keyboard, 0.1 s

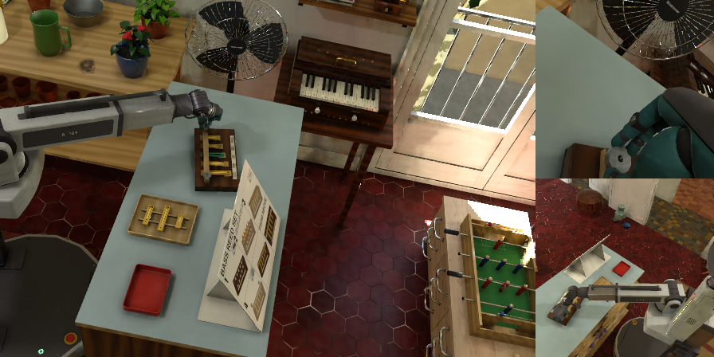R -13 1515 1528, 1 100 -2, 35 1 94, 20, tips 16 30 122, 24 65 123, 6 65 123, -8 28 65, -17 31 57. Base. Camera 1584, 11 75 65, 99 -14 0

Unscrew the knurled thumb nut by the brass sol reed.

> q11 x15 ring 0 1 -1
